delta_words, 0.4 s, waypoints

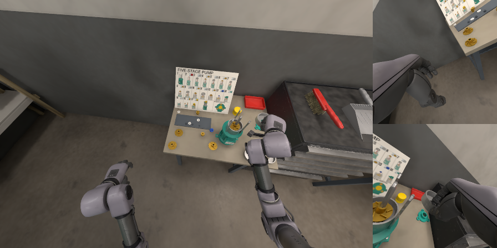R 380 543 295, 19 92 33, 47 -38 80, 0, tips 15 41 123, 21 55 125, 5 54 126, -12 43 56, -28 40 51. L -286 659 82, -5 100 -2, 12 -1 -99, 59, tips 15 -10 125, 24 -84 126, 5 -84 125, -14 -85 122, -36 -84 109. Base. Camera 1574, 0 87 49, 100 0 0

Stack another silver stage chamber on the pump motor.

R left 35 up 41 away 5 tipaway 1 ccw 5t506536479i498478489m500480487r500500500l500500500 L right 0 tipaway 0 open 1t500500500i500500500m500500500r500500500l500500500 B500500500
